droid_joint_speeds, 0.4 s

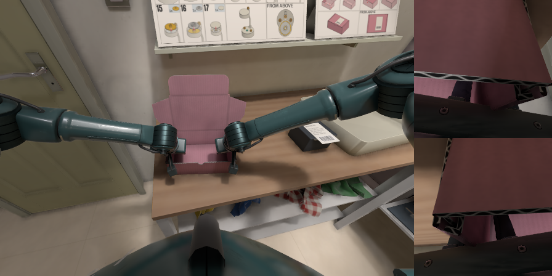R joints 103 20 -128 104 -126 57 -87, 525 -88 28, 56 -3 -83, -12 98 -12, 24. L joints 91 32 -113 108 -132 72 -89, 516 138 26, 55 13 -83, -6 99 12, 24. Torso joints 296. Base. Head 0 43. Camera 108 0 470, 74 0 -68, 0 -100 0

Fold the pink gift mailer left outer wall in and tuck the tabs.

[0.17, 0.13, 0.14, 0.14, 0.32, 0.03, -0.07, 0.73, 0.02, 0.05, 0.02, 0.05, 0.00, -0.03, 0.00, 0.79, 0.001, 0.000, 0.000, 0.000, 0.00, 0.00]
